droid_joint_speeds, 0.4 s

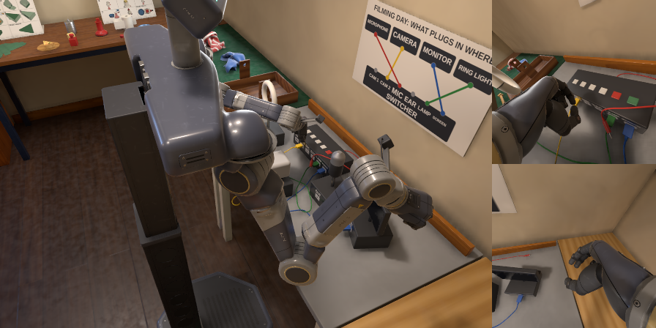R joints 43 32 -10 123 25 -111 30, 443 -329 362, 24 35 -90, 82 -57 0, 29, tips 15 25 124, 23 69 126, 6 69 125, -10 40 66, -21 39 60. L joints 54 48 -101 96 2 -88 111, 513 254 144, 24 -2 -97, -54 -83 -12, 0, tips 18 -38 105, 20 -55 107, 7 -43 72, -10 -40 65, -21 -39 58. Torso joints 731. Base. Camera -101 -713 1011, 26 70 -67, 93 -36 -1

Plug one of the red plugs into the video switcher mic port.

[0.00, 0.00, 0.00, 0.00, 0.00, 0.00, 0.00, 0.70, 0.000, 0.000, 0.000, 0.000, 0.000, 0.000, 0.000, 0.000, 0.000, 0.000, 0.000, 0.000, 0.000, 0.000, 0.000, 0.01, 0.15, -0.11, 0.05, 0.13, 0.31, -0.42, 0.89, 0.000, 0.006, 0.001, -0.001, -0.006, -0.001, 0.000, 0.000, 0.000, 0.000, 0.000, 0.000, 0.000, 0.000, 0.000, 0.001, 0.000, 0.000, 0.000]
